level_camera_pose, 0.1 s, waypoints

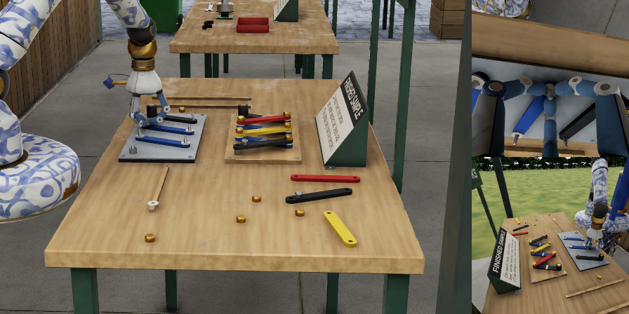R -237 611 1969, 0 100 1, 40 -1 92, 16, tips 0 -16 133, 14 8 132, -14 8 132. Base. Camera 1491, 0 34 94, 100 0 0
R441653742500600501540499592016t500500500i500500500m500500500 B500500500

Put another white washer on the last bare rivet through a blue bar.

R441653742500600500540500592001t500502498i495497497m503499499
